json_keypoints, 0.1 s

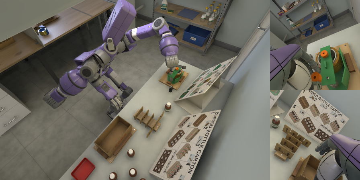R 410 -306 238, 0 0 -100, 100 0 0, 96, tips 15 -12 123, 21 106 124, 4 106 125, -13 107 122. L 538 181 128, 1 0 -100, 36 -93 1, 18, tips 14 -31 124, 25 -62 125, 6 -64 125, -10 -44 56. Base. Camera 794 -569 935, -38 46 -81, 80 60 -3
{"right": {"points": [409.9, -305.6, 357.6, 351.8, -305.5, 237.7, 467.8, -305.5, 237.6], "thumb": [15.0, -12.0, 123.1], "index": [21.1, 105.6, 124.2], "middle": [4.0, 106.3, 125.3], "ring": [-12.5, 106.7, 121.6]}, "left": {"points": [537.6, 181.7, 247.6, 545.1, 163.7, 127.7, 531.6, 198.8, 127.4], "thumb": [13.8, -30.8, 123.8], "index": [24.5, -62.4, 125.0], "middle": [5.7, -64.4, 124.8], "ring": [-9.9, -43.7, 55.5]}, "base": [0.0, 0.0, 0.000]}

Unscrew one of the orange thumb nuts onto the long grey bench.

{"right": {"points": [409.7, -305.3, 357.8, 351.6, -305.2, 237.8, 467.6, -305.3, 237.7], "thumb": [14.9, -12.0, 123.1]}, "left": {"points": [517.9, 156.1, 251.4, 516.6, 144.8, 131.4, 519.5, 167.2, 131.4], "thumb": [16.9, -56.3, 114.3], "index": [22.1, -49.8, 120.8], "middle": [5.6, -53.2, 120.2]}}
